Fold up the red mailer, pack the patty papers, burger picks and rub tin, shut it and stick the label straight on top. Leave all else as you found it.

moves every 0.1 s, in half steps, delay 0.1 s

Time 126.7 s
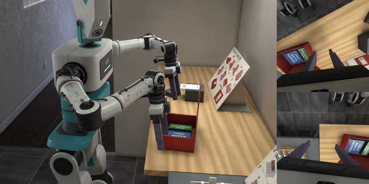C522 R528678548517599497520500598110e463626500 L552677664519598492539500592055e511623739

L496492605501512501500
L498496603501512501507
L496502605501514501500
L496508605500514500513
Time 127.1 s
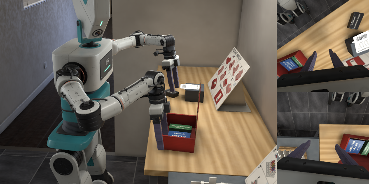C522 R528678548517599497520500598110e463626500 L551675688518598490549500587062e495623753

L498514603500514500500
L498518603503514500506
L496518602503514500500
L498518603500512500505
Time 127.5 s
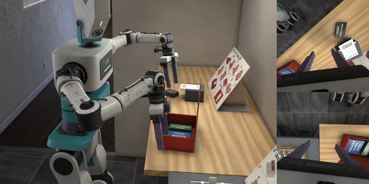C522 R528678548517599497520500598110e463626500 L550679710517598488558500581074e479623762

L496518605500512500500
L495518604501514499506
L498518603501514499500
L497518595501514499500
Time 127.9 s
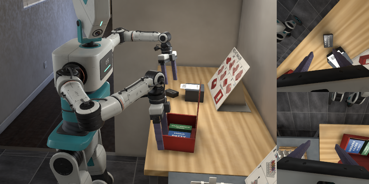C522 R528678548517599497520500598110e463626500 L550683733516598486566500575085e467621765

L498510558
L500502521
hold
hold
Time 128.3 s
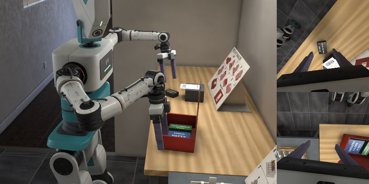C522 R528678548517599497520500598110e463626500 L549684741516598486569499573085e465621765

L512540490
L522576479500502500500
L519578482
L510560492
